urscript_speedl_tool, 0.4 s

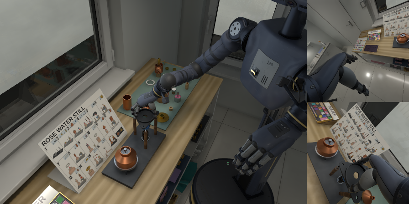R -26 882 893, 0 100 0, -100 0 -4, 84, tips 15 -1 126, 23 97 127, 6 99 126, -10 43 56, -22 42 51. L 280 556 410, 0 100 0, 94 0 33, 96, tips 15 12 123, 21 -106 124, 4 -106 125, -13 -107 122, -28 -104 102. Base. Camera 1077, 1 66 75, 100 -2 0

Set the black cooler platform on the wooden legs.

speedl(in_tool([0.003, 0.001, 0.000, -0.02, 0.02, -0.07]), a=5) # right
rq_move(71) # right
set_thumb([0.000, 0.000, 0.000]) # right
set_index([0.000, 0.000, 0.000]) # right
set_middle([0.000, 0.000, 0.000]) # right
set_ring([0.000, 0.000, 0.000]) # right
set_little([0.000, 0.000, 0.000]) # right
speedl(in_tool([0.000, 0.000, 0.000, 0.00, 0.00, 0.00]), a=5) # left
rq_move(0) # left
set_thumb([0.000, 0.000, 0.000]) # left
set_index([0.000, 0.000, 0.000]) # left
set_middle([0.000, 0.000, 0.000]) # left
set_ring([0.000, 0.000, 0.000]) # left
set_little([0.000, 0.000, 0.000]) # left
set_base([0.000, 0.000, 0.000])
